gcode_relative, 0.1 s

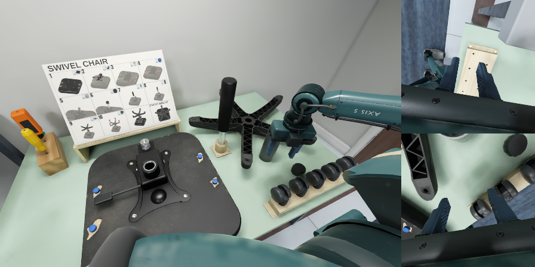R 336 -414 159, 0 0 -100, -51 -86 0, 63. L 197 473 160, 0 0 -100, 100 0 0, 30. Base. Head -22 44. Camera 105 -31 592, 67 -28 -69, -38 -92 0

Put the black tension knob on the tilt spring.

T1 G91 G1 X-4.1 Y-23.7 Z-4.1 A0.1 B0.0 C1.7 S62.7
